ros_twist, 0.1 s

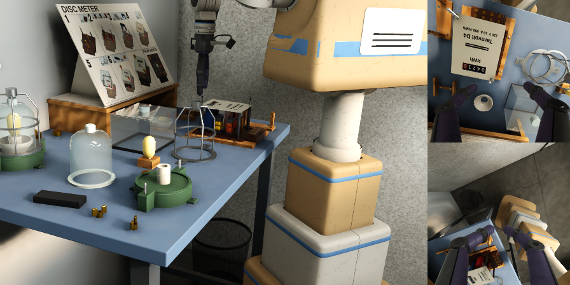R 302 -176 230, 0 0 -100, -96 -27 0, 15, tips 0 -16 146, 0 15 147. L 289 262 153, -2 -1 -100, -82 57 1, 84, tips 0 53 146, 0 -47 147. Base. Camera -868 858 413, 83 -46 -31, -47 -88 5

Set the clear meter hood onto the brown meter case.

right_twist: {linear: {x: 0.000, y: 0.000, z: 0.000}, angular: {x: 0.00, y: 0.00, z: 0.00}}
right_gripper: {position: 0.015}
right_thumb: {thumb_x: 0.000, thumb_y: 0.000, thumb_z: 0.000}
right_index: {index_x: 0.000, index_y: 0.000, index_z: 0.000}
left_twist: {linear: {x: -0.004, y: 0.261, z: 0.048}, angular: {x: -0.03, y: -0.02, z: 0.71}}
left_gripper: {position: 0.066}
left_thumb: {thumb_x: 0.000, thumb_y: -0.023, thumb_z: 0.000}
left_index: {index_x: 0.000, index_y: 0.038, index_z: 0.000}
cmd_vel: {linear: {x: 0.000, y: 0.000}, angular: {z: 0.00}}
